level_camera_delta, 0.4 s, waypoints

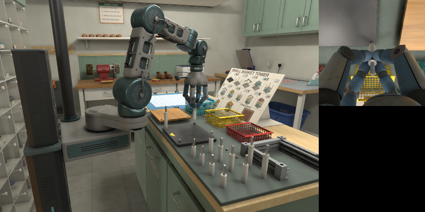R 171 259 981, 0 100 1, 47 -1 88, 9, tips 0 -13 157, 15 0 157, 0 15 158, -14 0 157. Base. Camera 391, 0 26 96, 100 1 0

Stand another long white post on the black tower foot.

R500510499500500499491t500514493i482500489m500478487r519500489 B500500500
